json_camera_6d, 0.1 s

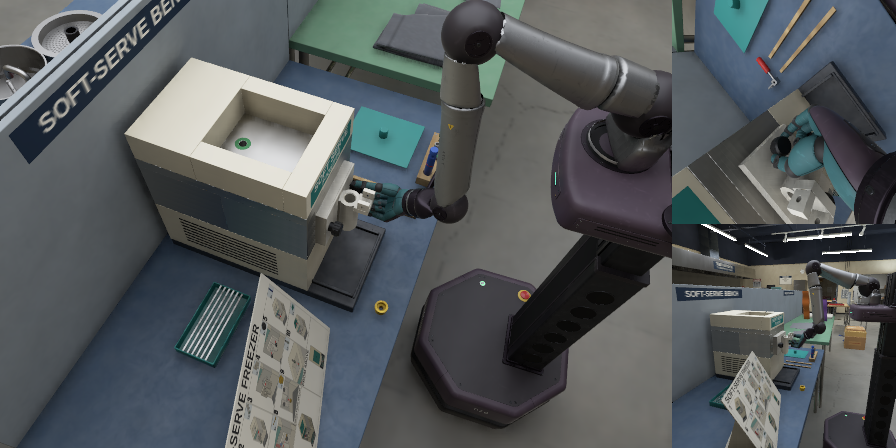R 55 -85 1177, -94 -30 18, 10 26 96, 15, tips 16 26 125, 15 67 125, 6 45 70, -10 42 62, -21 41 56. Base. Camera 1188, 4 -55 -83
{"arm": {"position": [0.055, -0.085, 1.177], "rotation": [0.333, -0.919, 0.210, 0.102, 0.257, 0.961], "gripper": 0.015, "thumb": [0.016, 0.026, 0.125], "index": [0.015, 0.067, 0.125], "middle": [0.006, 0.045, 0.070], "ring": [-0.010, 0.042, 0.062], "little": [-0.021, 0.041, 0.056]}, "base": [0.000, 0.000, 0.000]}

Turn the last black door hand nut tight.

{"arm": {"position": [0.056, -0.085, 1.177], "rotation": [0.333, -0.919, 0.211, 0.102, 0.258, 0.961], "gripper": 0.020, "thumb": [0.017, 0.022, 0.125], "index": [0.014, 0.072, 0.125], "middle": [0.006, 0.045, 0.069], "ring": [-0.010, 0.042, 0.062], "little": [-0.021, 0.041, 0.056]}, "base": [0.000, 0.000, 0.000]}
